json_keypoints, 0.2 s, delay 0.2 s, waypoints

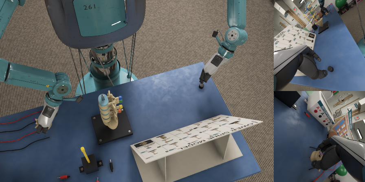R 380 -328 57, -23 -26 -94, 75 -66 0, 36, tips 15 22 124, 24 72 125, 6 73 125. L 396 372 79, 2 -3 -100, -49 87 -3, 23, tips 15 -20 124, 15 -73 126, 7 -43 74. Base. Camera 921 -142 1151, -45 17 -87, 32 95 1
{"right": {"points": [407.5, -297.3, 169.4, 359.1, -309.7, 56.7, 401.2, -346.6, 56.6], "thumb": [15.1, 21.7, 124.2], "index": [23.8, 72.4, 125.1], "middle": [5.5, 72.9, 125.0]}, "left": {"points": [393.6, 375.4, 199.3, 384.9, 390.5, 78.6, 406.3, 352.9, 80.1], "thumb": [15.4, -20.2, 124.2], "index": [15.4, -73.5, 125.7], "middle": [6.6, -43.4, 74.2]}, "base": [0.0, 0.0, 0.000]}

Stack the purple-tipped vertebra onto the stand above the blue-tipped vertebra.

{"right": {"points": [408.3, -277.7, 214.5, 372.3, -306.6, 101.8, 410.5, -323.6, 101.7], "thumb": [17.0, 42.4, 119.3], "index": [23.1, 61.6, 123.0], "middle": [6.3, 63.0, 121.7]}, "left": {"points": [392.7, 375.3, 199.3, 385.0, 390.2, 78.5, 406.3, 352.7, 80.2], "thumb": [15.4, -20.1, 124.2], "index": [15.3, -73.2, 125.7]}, "base": [-0.7, -0.2, 0.000]}
